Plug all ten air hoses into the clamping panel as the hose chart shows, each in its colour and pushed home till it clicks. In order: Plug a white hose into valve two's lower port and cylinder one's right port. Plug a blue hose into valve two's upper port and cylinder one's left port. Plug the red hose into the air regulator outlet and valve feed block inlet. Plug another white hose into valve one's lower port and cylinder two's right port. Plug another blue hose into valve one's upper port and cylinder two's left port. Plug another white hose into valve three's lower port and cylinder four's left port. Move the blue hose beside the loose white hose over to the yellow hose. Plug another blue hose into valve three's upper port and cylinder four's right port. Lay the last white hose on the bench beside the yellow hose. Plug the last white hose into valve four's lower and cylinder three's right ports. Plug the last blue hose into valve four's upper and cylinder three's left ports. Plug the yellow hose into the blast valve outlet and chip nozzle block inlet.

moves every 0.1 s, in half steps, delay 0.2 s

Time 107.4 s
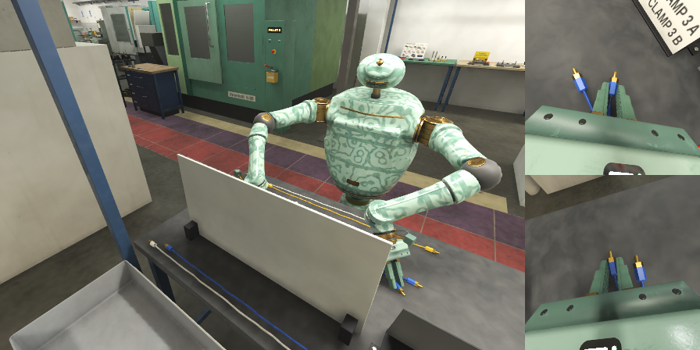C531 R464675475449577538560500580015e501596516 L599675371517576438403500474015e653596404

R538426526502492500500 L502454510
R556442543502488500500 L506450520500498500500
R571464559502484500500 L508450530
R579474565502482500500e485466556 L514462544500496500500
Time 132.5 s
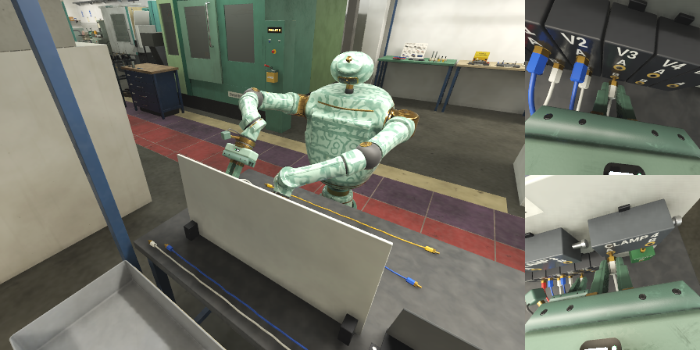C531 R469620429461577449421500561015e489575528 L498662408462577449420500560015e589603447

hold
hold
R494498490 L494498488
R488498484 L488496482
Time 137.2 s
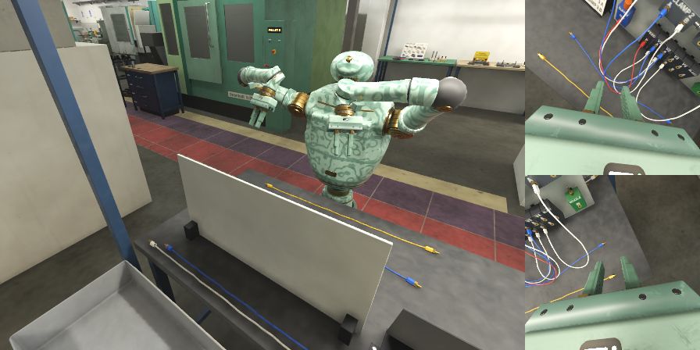C531 R490600514460584464434501575031e479564596 L568600445492582444401499512031e635549440

hold
hold
B500497500
R500498500 B499493500
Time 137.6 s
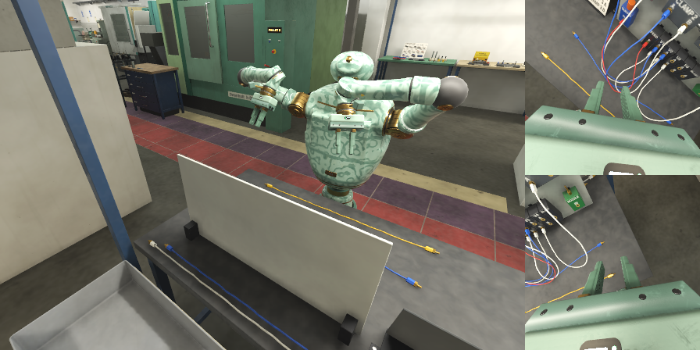C531 R490600515460585465435500576031e479564597 L569600446494583445401500511031e636549440

B499489500
B498484500
B497479499
B497475499
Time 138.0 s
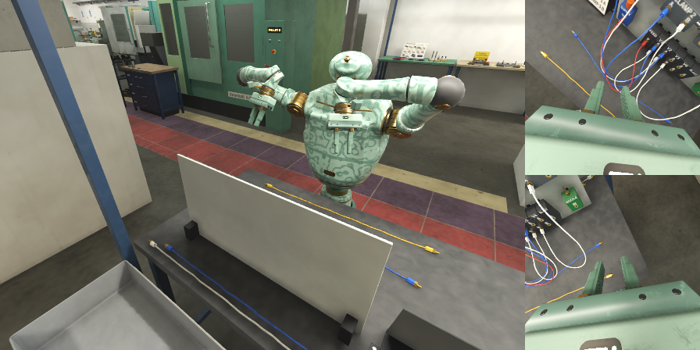C531 R488600516460585465435500576031e477564599 L567600447494583445401500511031e633549442

B497471499
B496467499
B496463499
B496459499
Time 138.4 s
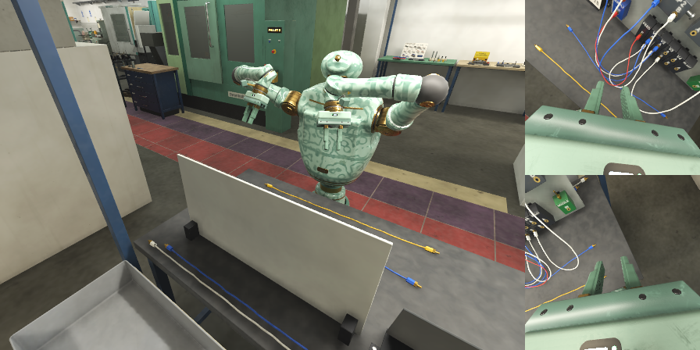C531 R479600525460585465435500576031e467564609 L557600456493583445401500512031e623549452

B495456499
B495454499
B494452499
B494450499
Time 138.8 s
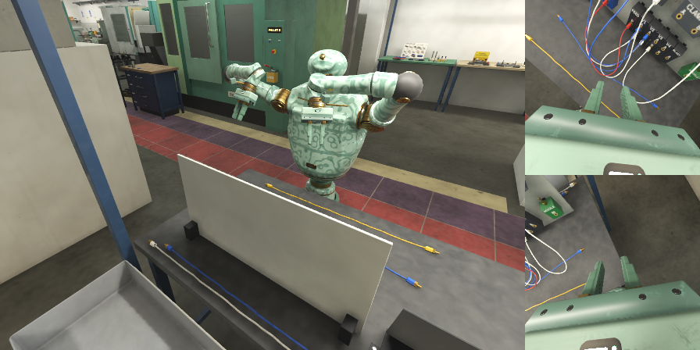C531 R467600537460585465435500576031e457564619 L545600467493583445401500512031e612549461

B494448498
B494447498
B494447499
B494446499
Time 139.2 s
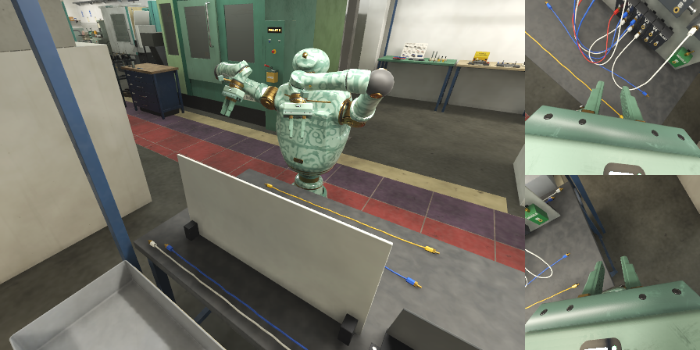C531 R449600555459585466436500576031e437564639 L527600485493583445401500512031e592549481

B494446498
B494447498
B494449499
B494450499
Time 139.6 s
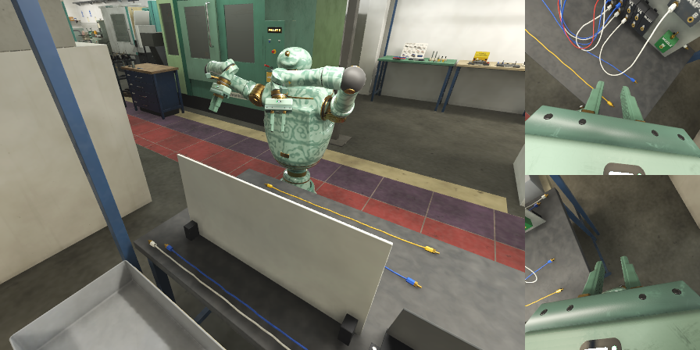C531 R432600572459585466436500577031e420564656 L509600502493583445401500513031e574549497

B494452498
B495454498
B495457499
B495460499
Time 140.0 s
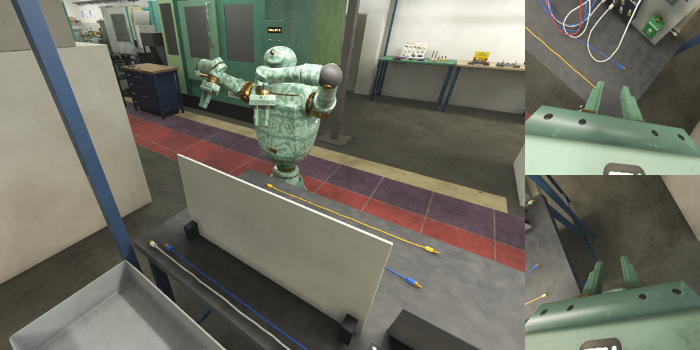C531 R416600588459585466436500577031e406564672 L494600517493583445401500513031e559549512

B496463499
B497467499
B497471499
B497475500
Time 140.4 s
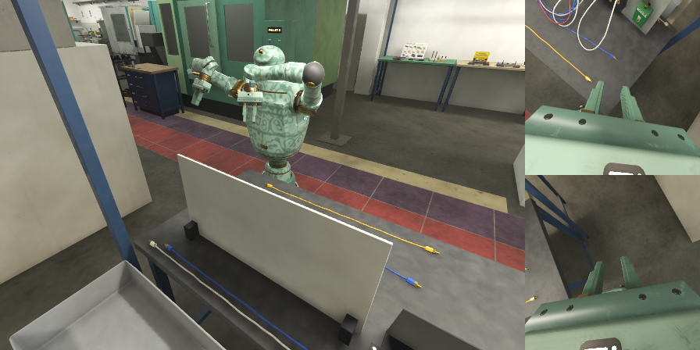C531 R404600600459585466436500577031e394564684 L481600529492583445401500513031e547549523

B497479500
B498484499
B499489499
B499494500
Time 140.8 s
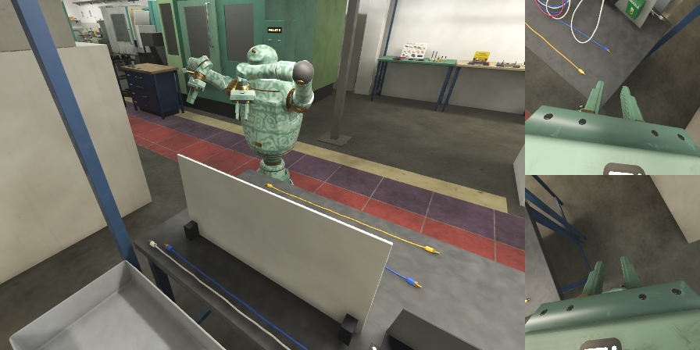C531 R397600608459585466437500577031e387564691 L473600537492583445401500514031e540549530

hold
B502498501
B504497502
B505495504
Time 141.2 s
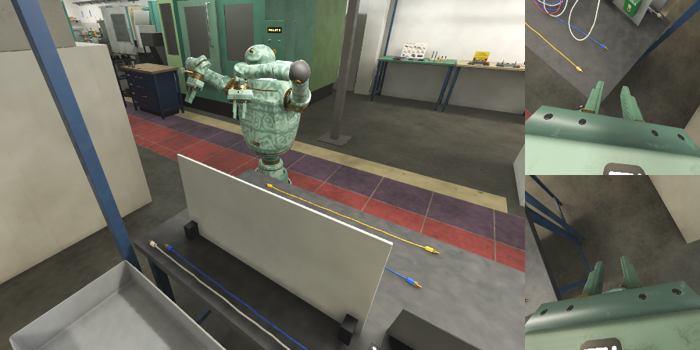C531 R395600609459585466437500577031e386564692 L472600538492583445401500514031e538549531

B506493505
B508491507
B510489508
B512487509
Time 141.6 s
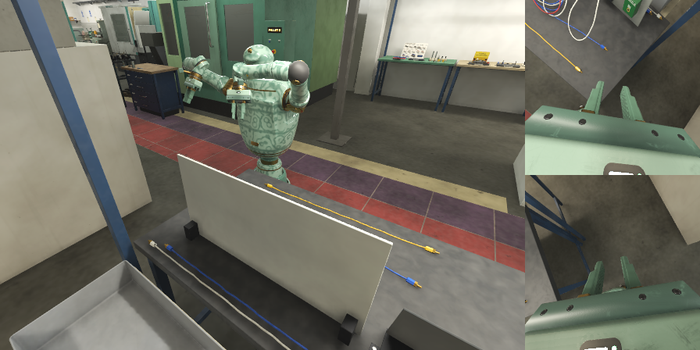C531 R392600608459585466436500577031e381564689 L470600538493583445401500512031e536549531

B514485511
B515483512
B516481513
B518480514
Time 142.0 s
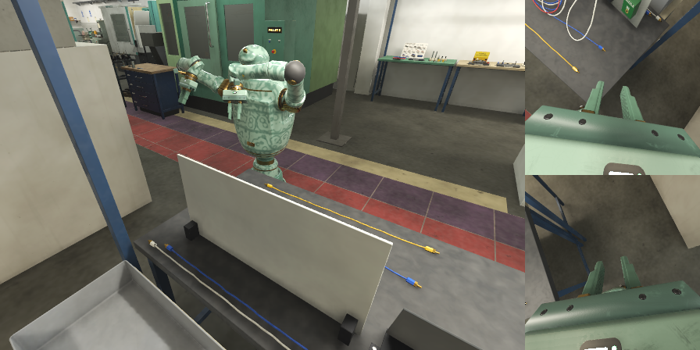C531 R385600603460585464433500574031e371564685 L465600536495583444400500509031e531549531

B520478515
B522477517
B523475518
B523474518
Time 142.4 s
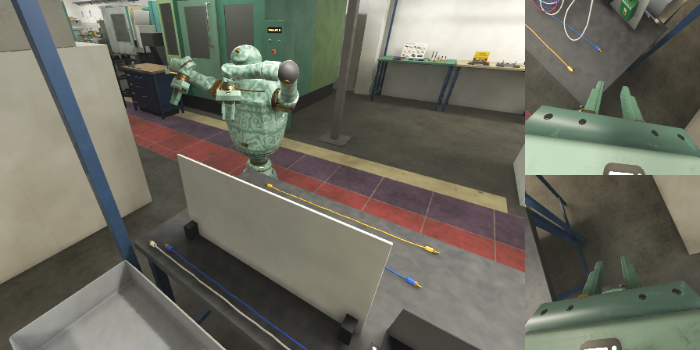C531 R375600597462585463430500571031e357564677 L457600533497583444400500505031e524549531

B525473519
B526472520
B527470521
B528469522
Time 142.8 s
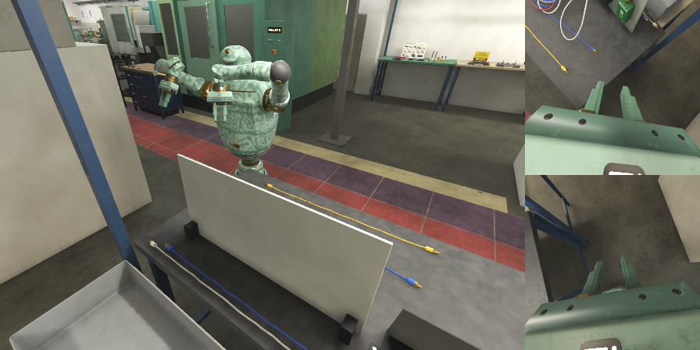C531 R364600589464585461427500568031e344564669 L450600529500583444400500500031e517549531

B529469523
B529468523
B530468523
B531467523
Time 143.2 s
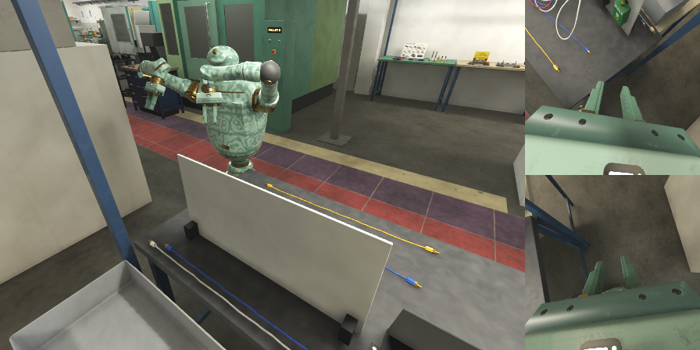C531 R348600576467585458422500562031e319564653 L438600523504583444400500492031e503549530

B531466524
B531466524
B531466524
B531466525
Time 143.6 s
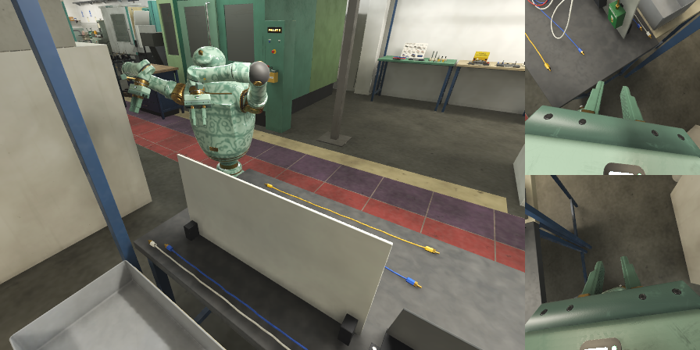C531 R333600563470585456417500556031e299564637 L427600516508583445401500485031e492549528

B531467524
B531466524
B531466524
B531467524
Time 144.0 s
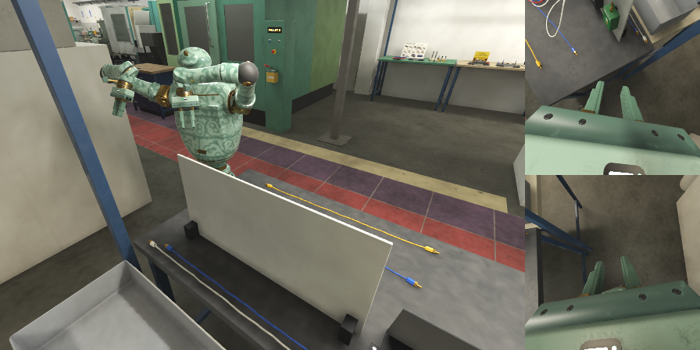C531 R320600548474585454413500550031e281564620 L417600508512583445402500478031e481549525

B530468523
B529468523
B529469522
B528470521
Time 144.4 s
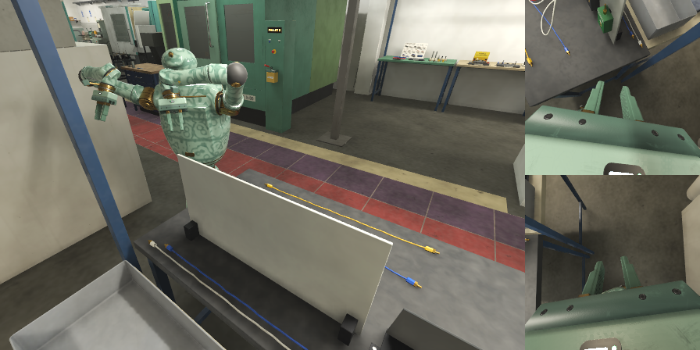C531 R308600532477585452410500544031e264564601 L407600500516583447404500471031e470549521

B527470521
B526471521
B525473519
B524474518
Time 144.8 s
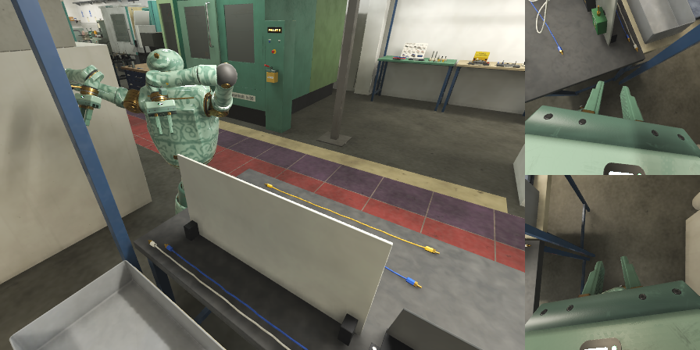C531 R298600518480585451407500538031e249564584 L399600492520583448406500465031e460549517

B523475518
B521477517
B520479515
B518480514
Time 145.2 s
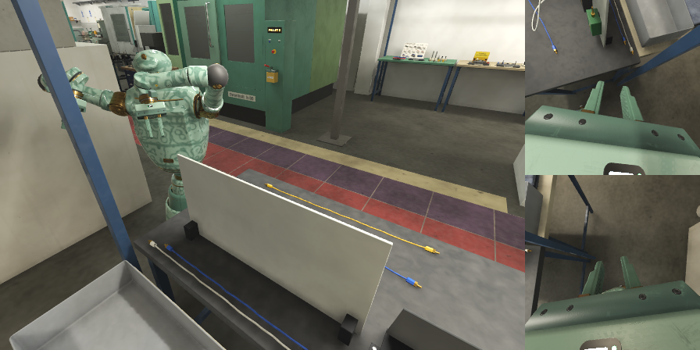C531 R290600505483585450405500532031e238564568 L393600485522583449409500459031e453549513

B517481513
B515483512
B513485511
B512487509
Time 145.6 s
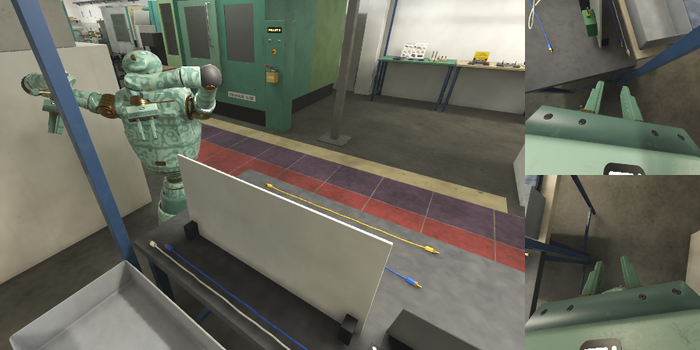C531 R285600494485585449404500528031e230564557 L388600479525583450410500456031e447549510

B510489508
B509490507
B507492505
B505495504
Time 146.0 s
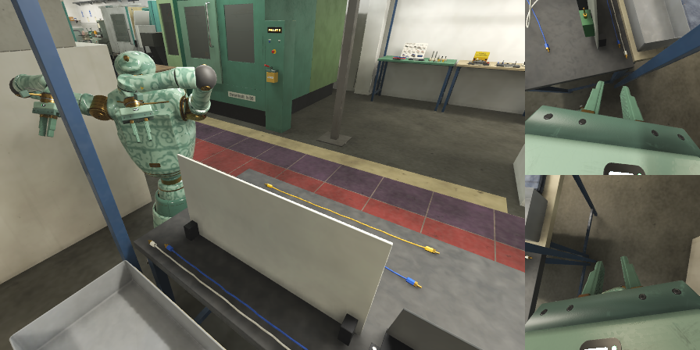C531 R282600488486585449403500526031e227564551 L386600475526583451411500453031e444549509

B503497503
hold
hold
hold
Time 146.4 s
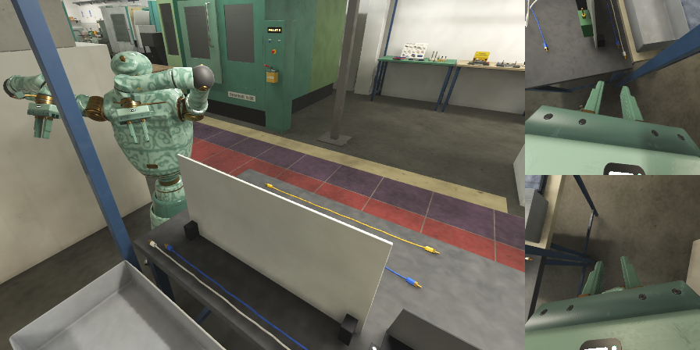C531 R280600485487585448403500525031e225564546 L384600474527583451412500452031e442549507

L508512484500498500500
L516528464498494498500
L523544444498490498500
L527552432496488498500
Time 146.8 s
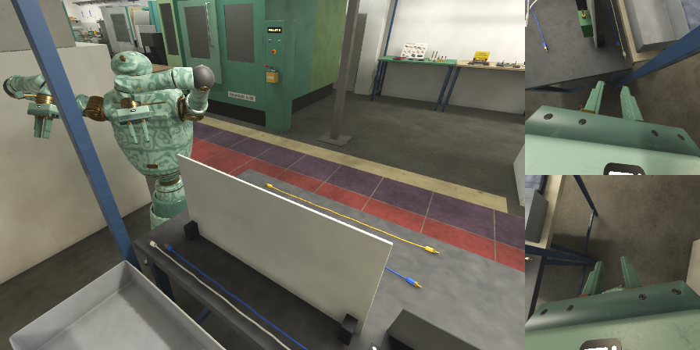C531 R280600485487585448403500525031e225564546 L385602471527583451413500451031e443551506

L531558426496488498500
L531560424496488498497
L533560422494488498497
L533560422494488496500
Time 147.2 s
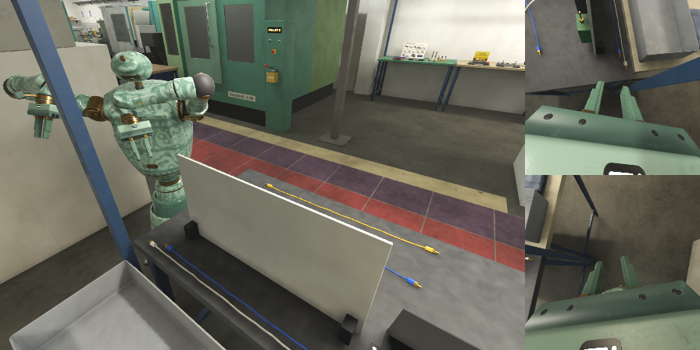C531 R280600485487585448403500525031e225564547 L391614456533581452418500443030e443559501

L533560422496488496500
L531560422496488498500
L533564424494488498500e488558472
L535564426494488498500
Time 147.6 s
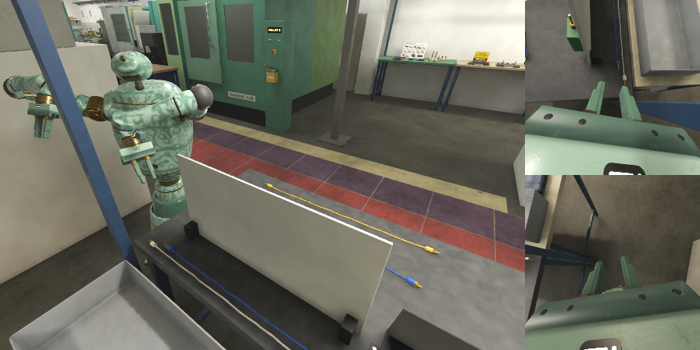C531 R280600485487585448403500525031e225564546 L398627438540579454424501436028e440568495

L535566430496488498500
L533568432496488498500
L535574438496488498500
L536576446496490498500
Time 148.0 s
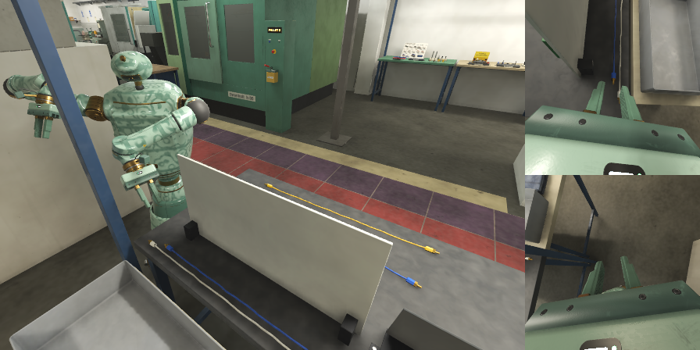C531 R281600485487585448403500525031e225564546 L406642422545578456430500428028e435581489

L534574460498490498500
L530568472498492500500
L522552482498494500500
L514536490498496500500
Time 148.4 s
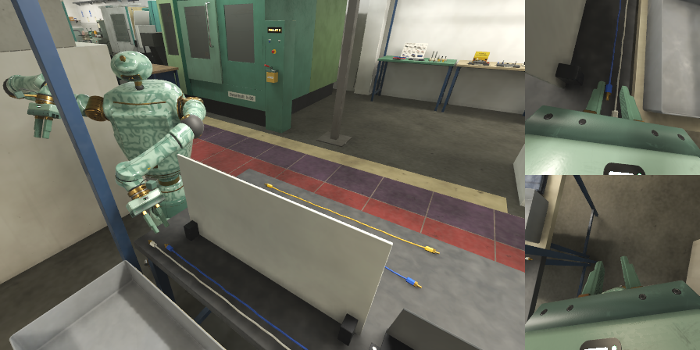C531 R280600485487585448403500525031e225564546 L413659411550577460437501422028e429594487

L506518496
hold
L500498500
hold
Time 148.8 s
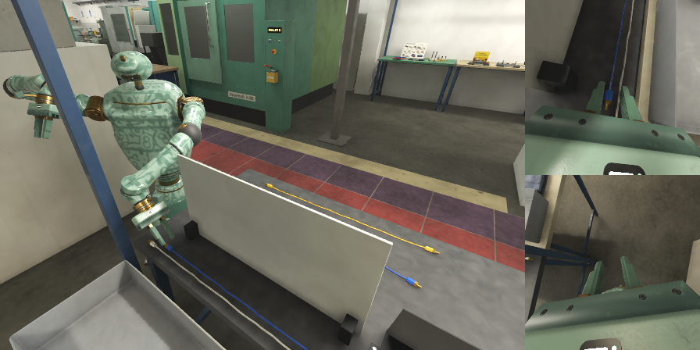C531 R280600485487585448403500525031e225564547 L416666409551576461439500421028e428598487

L500502500500500500496
L500516504
L500530508
L500528506
L500518502
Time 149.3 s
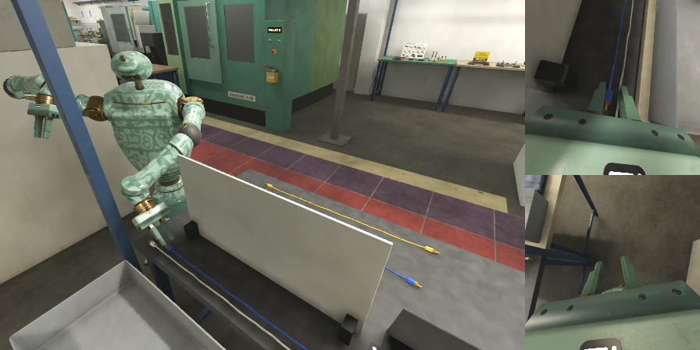C531 R280600485487585448403500525031e225564547 L416668410551576461439500421024e427600487

L500516500
L500520500
L500518502
L500510502
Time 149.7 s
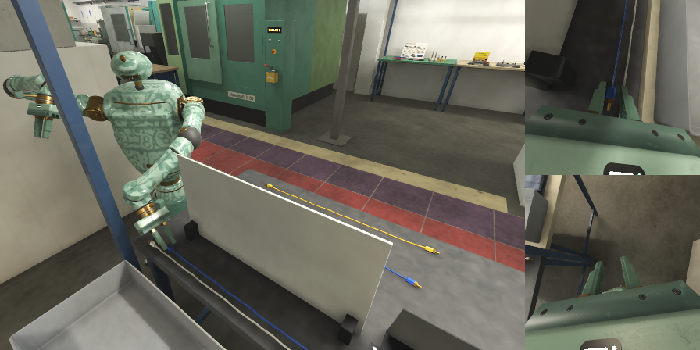C531 R280600485487585448403500525031e225564547 L416673410551576461439500421024e426603487

L500506500
L500502500500500500476
L500500500
L500500500
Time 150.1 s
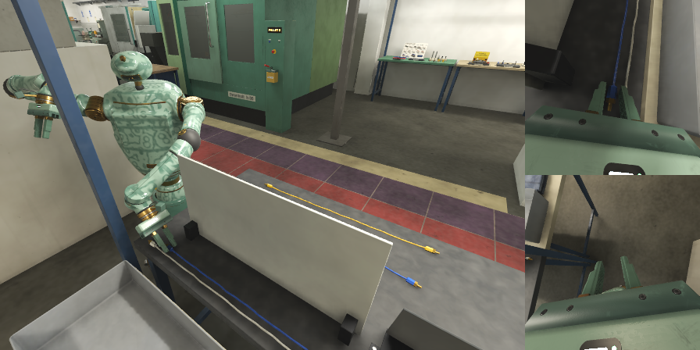C531 R280600485487585448403500525031e225564547 L416675410551576461439500421024e426604487

L498500500
hold
hold
hold
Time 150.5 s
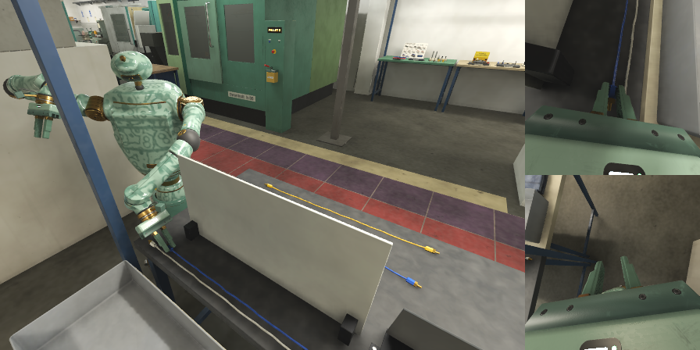C531 R280600485487585448403500525031e225564547 L416675410551576461439500421015e425604487

hold
L488482512
L474462522500502502500
L470438536500510500500
L472422548500518500500e552436510
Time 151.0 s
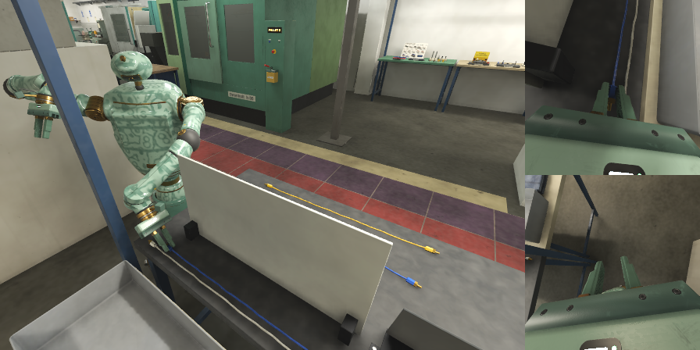C531 R280600485487585448403500525031e225564547 L414674411551576461439500421015e426603487

L476412552502524500500
L478406554502528500500
L477406556502528500500
L475406558502526502500
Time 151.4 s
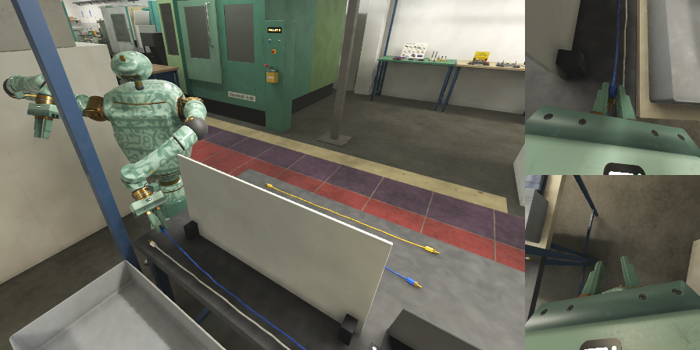C531 R281600485487585448403500525031e225564547 L408656421544576453427500432015e439586490

L473408560504522502500
L471410560506518502500
L467412560506514502500
L465412562506512502500
